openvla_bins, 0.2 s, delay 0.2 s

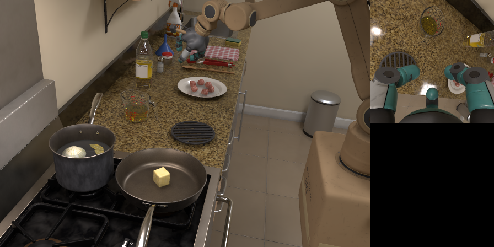R 0 -258 1467, -47 56 68, 33 -61 73, 46, tips 0 -33 118, 29 17 118, -29 17 118. Camera 1728, 6 -87 -49

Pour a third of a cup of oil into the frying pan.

105 144 150 134 103 118 79 128 126 129 130 129 130 126 129 130
